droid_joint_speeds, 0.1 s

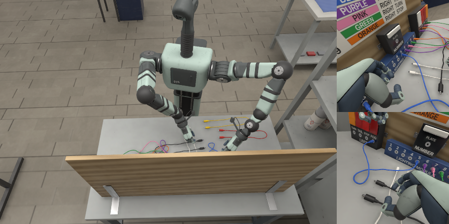R joints 103 -11 38 120 7 52 5, 322 121 54, -16 49 -86, 95 30 -1, 10, tips 15 23 90, 15 55 92, 5 37 63, -8 34 56. L joints 157 54 -23 125 -13 -8 -54, 398 287 150, -10 -42 -90, -97 25 -1, 10, tips 14 -23 91, 14 -56 92, 5 -36 63, -8 -34 56. Torso joints 828. Base. Camera 995 154 1247, -57 -16 -81, -24 97 -3

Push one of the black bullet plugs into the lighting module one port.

[-0.40, -0.03, -0.15, -0.30, -0.45, -0.01, -0.55, 0.87, 0.000, 0.000, 0.000, 0.000, 0.000, 0.000, 0.000, 0.000, 0.000, 0.000, 0.000, 0.000, 0.08, -0.04, -0.04, 0.03, 0.01, -0.03, 0.04, 0.87, 0.000, 0.000, 0.000, 0.000, 0.000, 0.000, 0.000, 0.000, 0.000, 0.000, 0.000, 0.000, -0.020, 0.000, 0.000, 0.00]
